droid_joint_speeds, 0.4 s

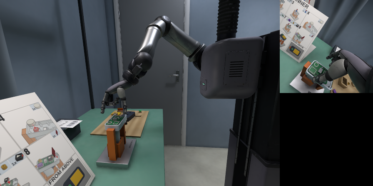R joints 132 0 53 108 74 40 -53, 457 161 174, 1 33 -94, 100 -2 0, 46, tips 15 0 105, 12 82 106, 6 36 62, -8 34 55. Torso joints 808. Base. Camera 293 585 329, 16 -96 -21, -99 -15 -4

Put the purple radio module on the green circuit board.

[0.00, 0.00, 0.00, 0.00, 0.00, 0.00, 0.00, 0.27, -0.006, -0.006, -0.002, 0.000, 0.006, -0.002, 0.000, 0.000, 0.000, 0.000, 0.000, 0.000, 0.000, 0.000, 0.000, 0.000]
